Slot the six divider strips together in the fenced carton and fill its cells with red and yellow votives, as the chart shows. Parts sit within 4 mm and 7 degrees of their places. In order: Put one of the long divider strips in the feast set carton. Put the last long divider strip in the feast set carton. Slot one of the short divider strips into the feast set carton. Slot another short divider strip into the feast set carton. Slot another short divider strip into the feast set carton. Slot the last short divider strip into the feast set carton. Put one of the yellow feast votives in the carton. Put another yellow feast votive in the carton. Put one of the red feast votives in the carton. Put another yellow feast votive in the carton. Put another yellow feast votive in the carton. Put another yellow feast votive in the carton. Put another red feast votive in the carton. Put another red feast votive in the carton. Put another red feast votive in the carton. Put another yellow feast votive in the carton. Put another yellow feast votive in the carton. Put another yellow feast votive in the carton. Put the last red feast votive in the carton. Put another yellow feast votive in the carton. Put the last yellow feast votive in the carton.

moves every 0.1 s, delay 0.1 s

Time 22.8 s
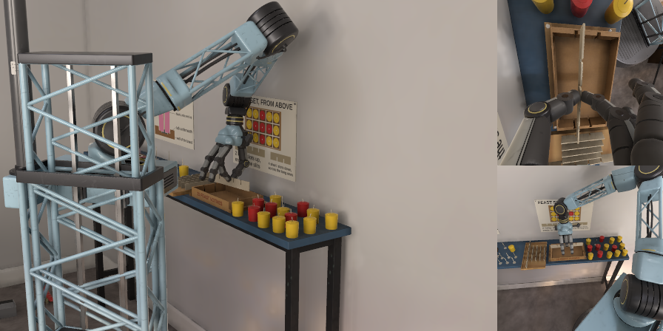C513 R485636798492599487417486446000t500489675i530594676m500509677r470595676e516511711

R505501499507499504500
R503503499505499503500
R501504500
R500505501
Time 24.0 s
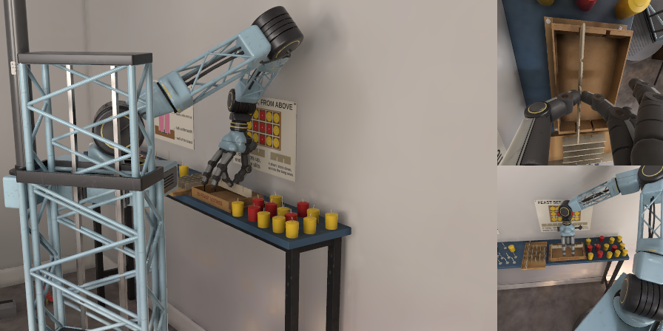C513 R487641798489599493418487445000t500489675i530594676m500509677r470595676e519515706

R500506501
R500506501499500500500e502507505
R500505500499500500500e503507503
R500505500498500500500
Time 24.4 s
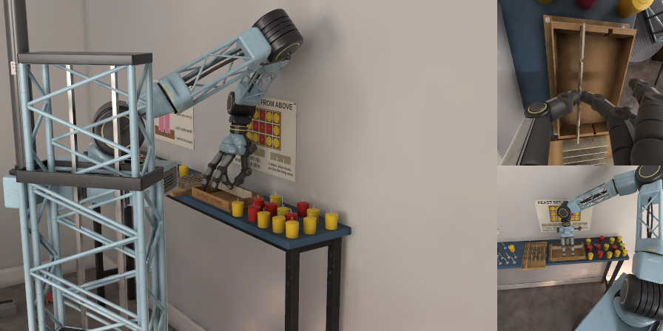C513 R487644798489599491418486445000t500489675i530594676m500509677r470595676e519516709

R499506501498500501500
R499506501
R500505501499500502500t500507498m500488495
R500505500499500502500t500501500m500499500
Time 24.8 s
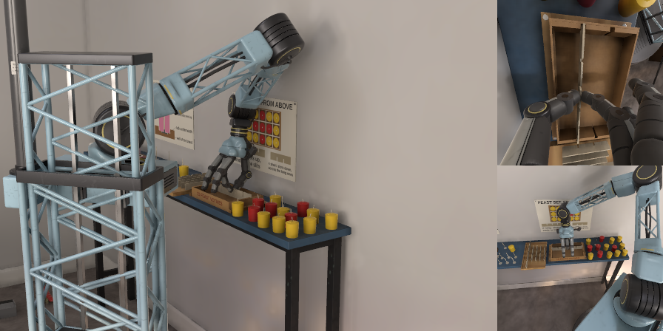C513 R487646798488599489418484445000t500489675i530594676m500509677r470595676e520519711

R501506500499500502500t500499500m500501500
R500504500499500501500
Rt500499499m500500499
Rt500499499i500502499m500501499r500502499
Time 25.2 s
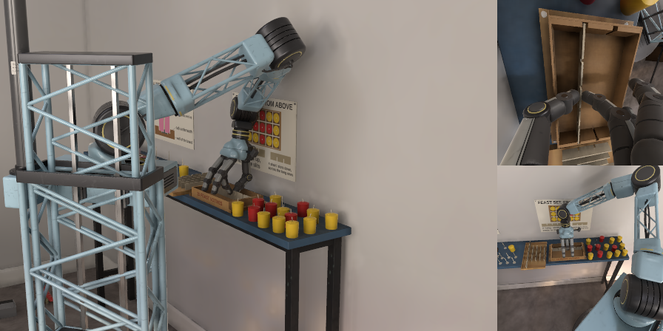C513 R487648799486598487418481445001t500487675i530594676m500511678r470595676e521522711

Rt500495500i500504498m500504500r500504498
Rt500495500m500504500
Ri500507497r500507497
Rt500498501i500525485m500501501r500527483
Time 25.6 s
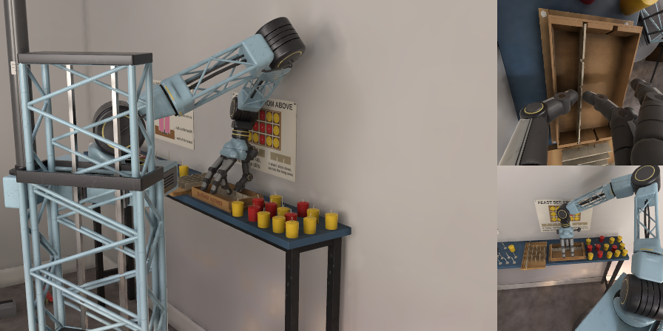C513 R487648799486598487418481445009t500483675i530598674m500515677r470599674e521522711

R500493500t500501500i500526484m500498499
R500483500t500498501i500519486m500501501
R495479505500505499500t500500501m500498500
R489481513501511498500t500505498i500499500m500492497r500499501
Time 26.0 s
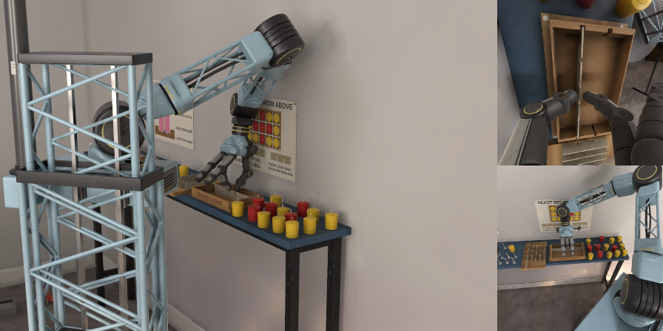C513 R487643799486598487418481446010t500482675i530622659m500515678r470623658e521519710

R484488519502515498500t500501500i500504497m500500501r500501499e489488510
R482494521502517497500i500503497m500502501e489491514
R481498522502518497500i500503497
R481499523503519497500i500505496r500503497
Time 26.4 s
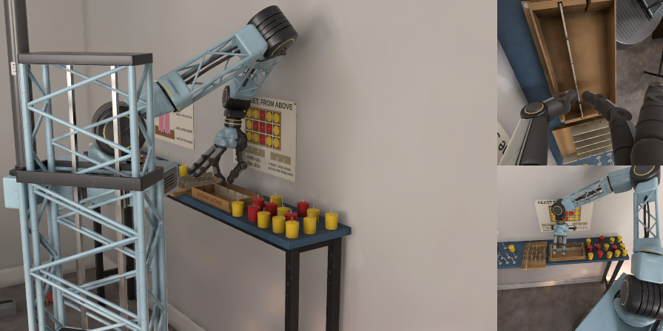C513 R480639807487599493407486466007t500484675i530620662m500514678r470623659e516514715

R481499522503519497500i500505496r500503497
R481499522503518497500
R481500523503518497500i500504496
R481500522503519497500e481489521
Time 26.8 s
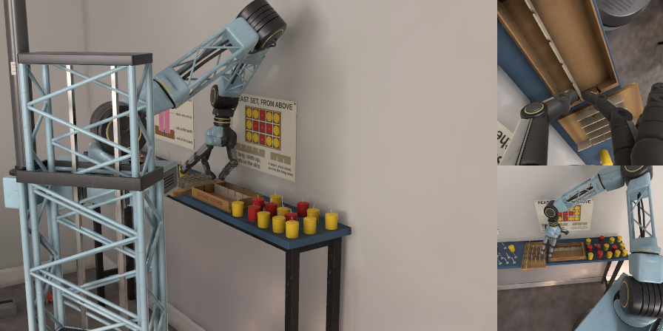C513 R472639817491600499401491494008t500483675i530623659m500515678r470622659e508509724

R481499522503519497500e480490521
R481499522502518497500e477490523
R481499522502518497500e475490523
R481499522503518496500e474490523
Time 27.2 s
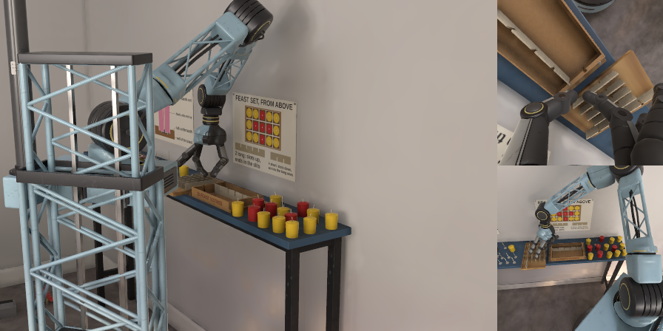C513 R464639827495600504403495522008t500483675i530624657m500515678r470622659e499504734

R481499522503518496500
R480499523503518497500
R480499523503518497500
R481499522503518497500
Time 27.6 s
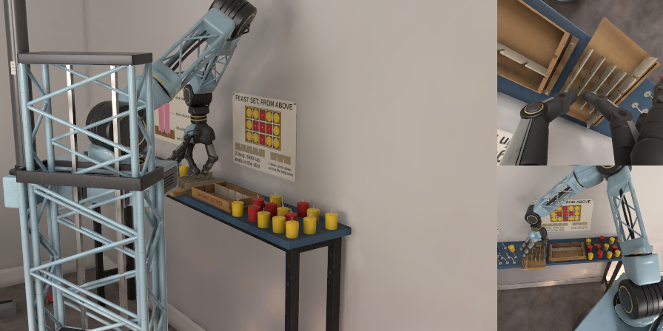C513 R454639838503600508414498551008t500483675i530625657m500515678r470622659e484500746

R481499523503519497500
R481500523503519496500
R481500522503518496500e472501522
R481500521502517497500e475503520
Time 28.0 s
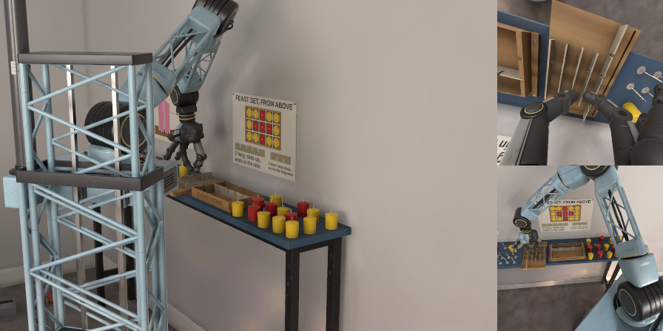C513 R446639848510599510432500573008t500483675i530625657m500515678r470622659e471499756

R486503517502513498500e478504518
R489505512502509498500e484504513
R494504506501505499500e492503507
hold
